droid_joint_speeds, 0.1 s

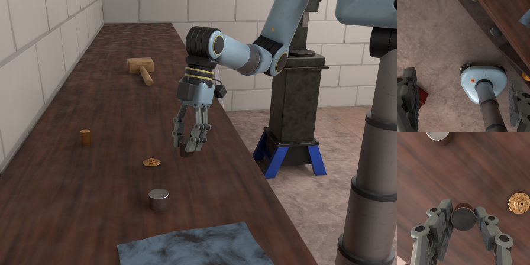R joints 9 14 101 14 -92 2, 479 -317 79, 30 0 -96, 0 -100 0, 30. L joints 53 0 61 0 -114 0, 614 241 230, 0 0 -100, 0 -100 0, 104. Torso joints 643. Camera 1130 215 443, -74 -56 -37, -61 79 0

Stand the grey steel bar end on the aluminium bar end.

[0.64, -0.34, -0.76, -0.33, 0.10, -0.16, 1.00, 0.00, 0.00, -0.01, 0.00, 0.01, 0.00, 0.00, 0.000]
